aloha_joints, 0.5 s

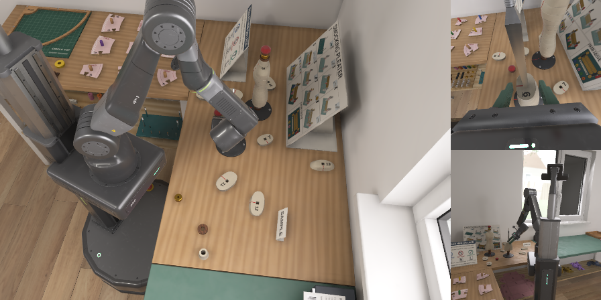R joints -31 40 105 69 52 46, 319 316 154, -27 69 -67, 93 36 0, 54. Torso joints 502. Base. Camera 634 -337 1096, -25 48 -84, 88 47 1
[-0.534, 0.705, 1.827, 1.201, 0.906, 0.805, 0.49, 0.502, 0.000, 0.000, 0.000]

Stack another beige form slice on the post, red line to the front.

[-0.483, 0.686, 1.693, 0.967, 1.050, 0.923, 0.76, 0.502, 0.000, 0.000, 0.000]
